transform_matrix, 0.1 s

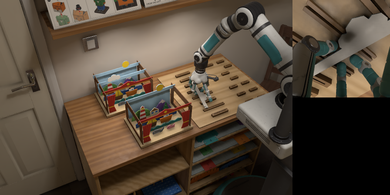R 586 122 31, 0 0 -100, 24 97 0, 30, tips 0 -23 147, 113 -37 129, 14 19 147, -13 19 146, -111 -36 131. Base. Camera -556 977 1213, 69 -31 -66, -44 -90 -3
matrix: -0.971 0.241 0.002 0.586 0.241 0.971 0.000 0.122 -0.002 0.000 -1.000 0.031; gripper: 0.030; thumb: 0.000 -0.023 0.147; index: 0.113 -0.037 0.129; middle: 0.014 0.019 0.147; ring: -0.013 0.019 0.146; little: -0.111 -0.036 0.131
base: 0.000 0.000 0.000

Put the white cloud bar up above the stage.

matrix: -0.971 0.241 0.002 0.586 0.241 0.971 0.000 0.122 -0.002 0.000 -1.000 0.030; gripper: 0.021; thumb: 0.000 -0.017 0.147; index: 0.113 -0.036 0.130; middle: 0.011 0.015 0.147; ring: -0.011 0.016 0.147; little: -0.113 -0.037 0.129
